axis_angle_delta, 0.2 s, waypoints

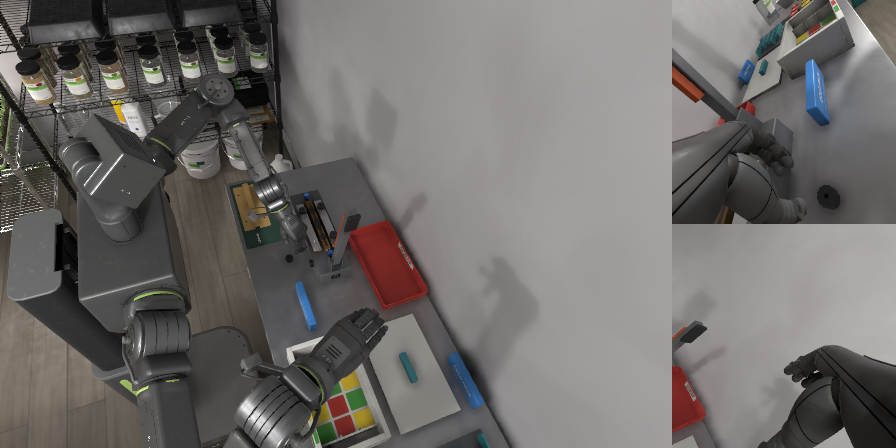R 380 -370 1344, 44 23 -87, 76 41 50, 81, tips 13 -10 103, 18 89 104, 3 90 105, -11 90 102, -24 88 86. L 418 91 928, -1 1 -100, -51 86 1, 30, tips 12 -18 104, 20 -61 105, 6 -61 105, -8 -34 54, -18 -33 49. Base. Camera 233 -575 1978, 26 54 -80, 93 -35 7

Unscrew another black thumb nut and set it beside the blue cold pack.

right position: 0.0 0.0 -0.1; rotation: 0.02 1.00 0.06 0.1
left position: 2.6 0.0 1.4; rotation: -0.02 -0.05 -1.00 11.0; thumb: 0.0 0.0 0.0; index: 0.0 0.0 0.0; middle: 0.0 0.0 0.0; ring: 0.0 0.0 0.1; little: 0.0 0.0 0.0
base: 0.0 0.0 0.0
